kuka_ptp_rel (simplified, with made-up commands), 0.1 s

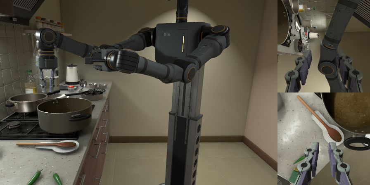R joints 66 11 44 1 -108 -87, 667 -342 289, 1 -7 -100, -97 22 -3, 18. L joints 54 -13 51 82 -100 15, 575 -116 430, -30 -95 -5, -2 -5 100, 46. Torso joints 915. Camera 1138 512 501, -78 -57 -24, -60 80 2

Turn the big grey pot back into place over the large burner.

R: PTP_REL {A1 -0.73, A2 0.26, A3 0.17, A4 1.51, A5 0.06, A6 4.22}
